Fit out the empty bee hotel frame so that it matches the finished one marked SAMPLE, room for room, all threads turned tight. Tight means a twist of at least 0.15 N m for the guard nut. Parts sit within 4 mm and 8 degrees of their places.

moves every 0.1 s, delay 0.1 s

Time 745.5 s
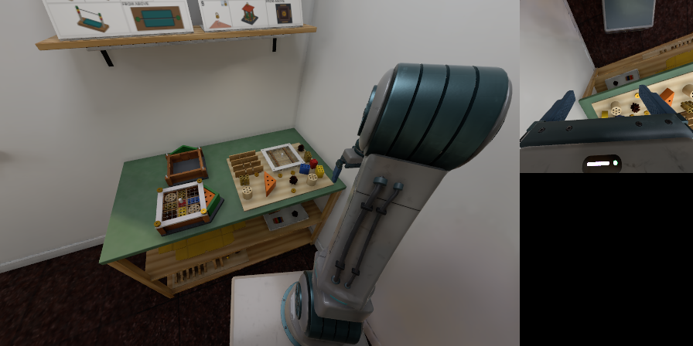C546 R582625357500600499400500494110e540526291

hold
B500500502
B500500508
B500500518
B500500528
R499500500 B500500536
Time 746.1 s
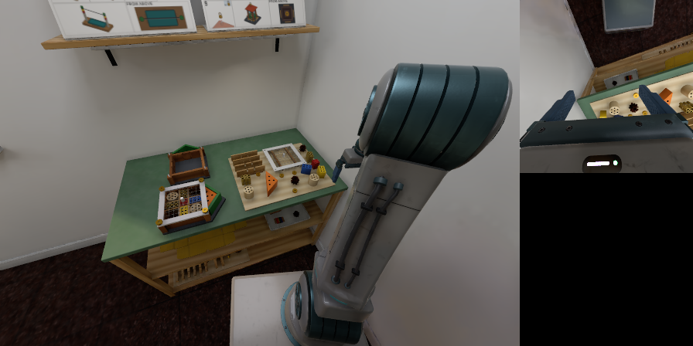C546 R582625357500600499400500494110e540526291

B500500543
B501500550
B501500556
R499500501 B500500562
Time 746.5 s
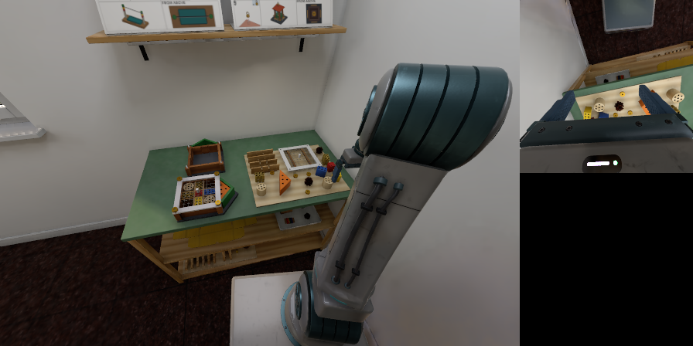C546 R582625357500600499400500494110e539526291

B500500568
B500500574
B501500578
B501500581
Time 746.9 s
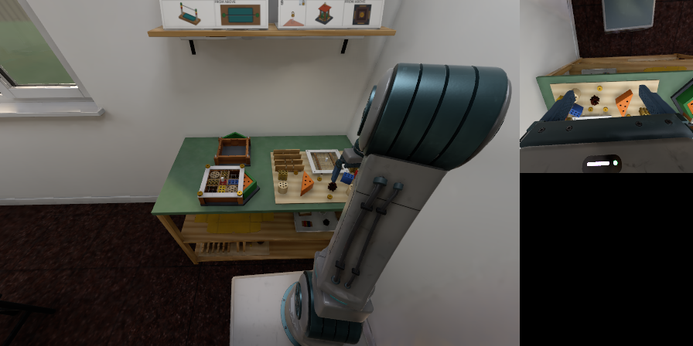C546 R581626357500600499400500494110e539526291

B501500583
B500500584
B500500585
B500500584
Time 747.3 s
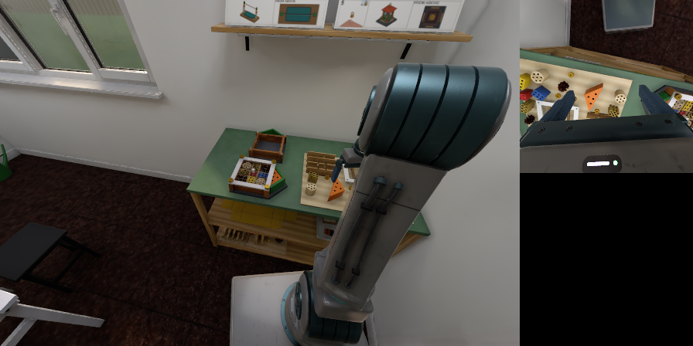C546 R581625357500600499400500494110e539526291

B501500583
B501500581
B500500578
B500500573
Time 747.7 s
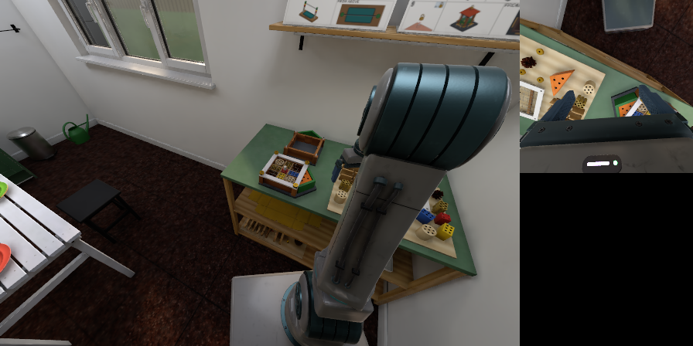C546 R581626357500600499400500494110e539526291

B500500568
B501500562
B501500556
B500500549
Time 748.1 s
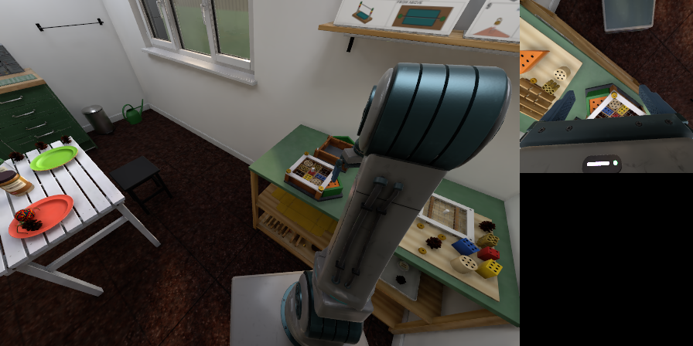C546 R581625357500600499400500494110e539526291

B500500541
B500500533
R501500500 B500500525
B500500517
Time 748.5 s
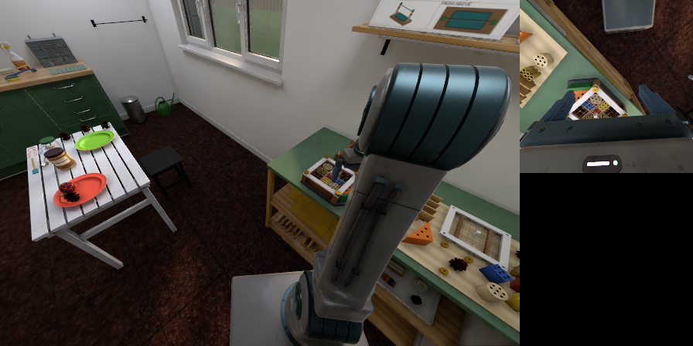C546 R581625357500600499400500494110e540526291

R501500499 B500500508
R501500500 B502500498
B506500488
B511500476
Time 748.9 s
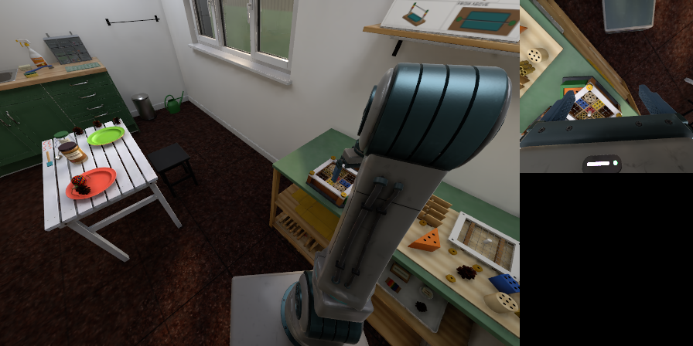C546 R582625357500600499400500494110e540526292

B517499466
R501500500 B522499456
B526499448
B530498441
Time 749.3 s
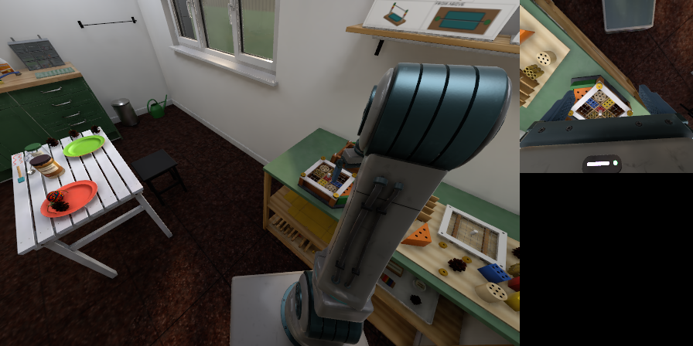C546 R582625357500600499400500494110e541526292

B534498434
B537498429
B539497425
R501500500 B540497420
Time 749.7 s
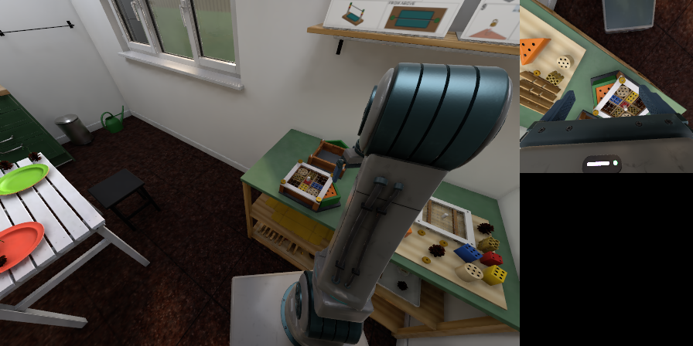C546 R582625357500600499400500494110e540526291

B541497419
B541497420
B541497421
B540497423
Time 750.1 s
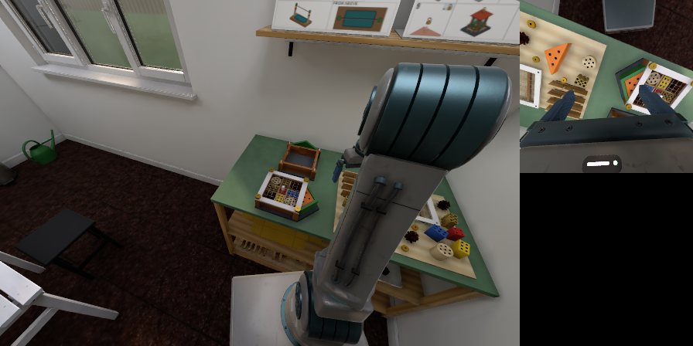C546 R582625357500600499400500494110e540526291

B538497427
B535497432
R500500499 B531498440
B528498448
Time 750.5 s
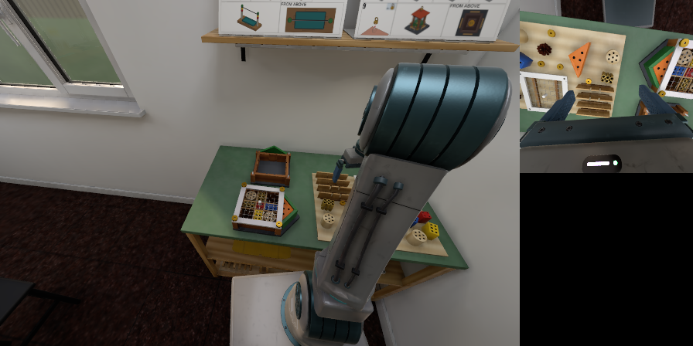C546 R582625357500600499400500494110e541526292

B524498456
B519499464
R499500500 B513499475
B508499484
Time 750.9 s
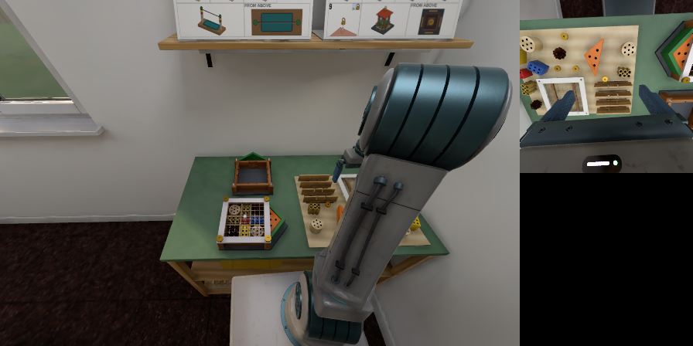C546 R582626357500600499400500494110e540526291

hold
hold
hold
hold
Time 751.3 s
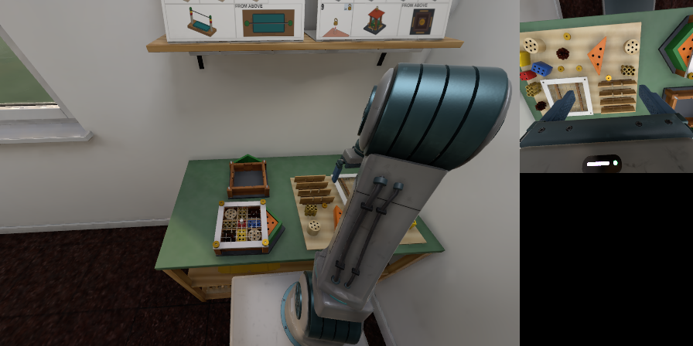C546 R582625357500600499400500494110e540526291

hold
R498503503500507500460 B500500500
R496508507500515500460
R494519512500526500460
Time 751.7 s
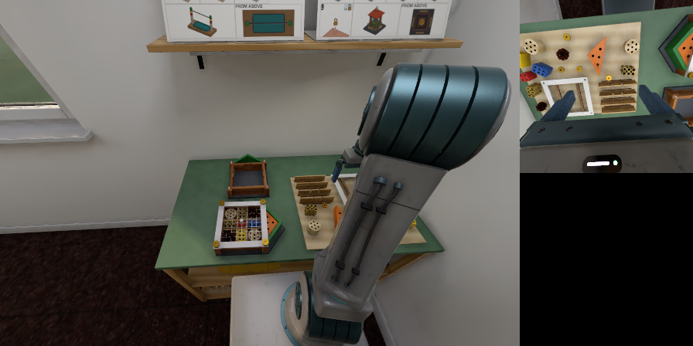C546 R581626358500600499400500501086e540526293

R492530516500534500460
R491539519500540501460
R490543520500544501480
R489546520500545500500
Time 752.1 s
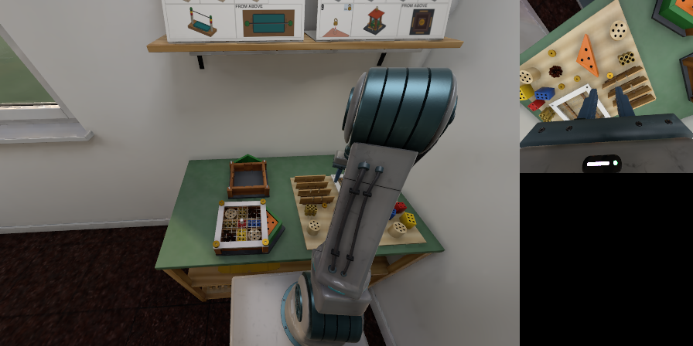C546 R578640365499600499414500551020e539532307

R489547520501545500500
R490548520501544500500
R491548519500542500500
R491544516500535500500
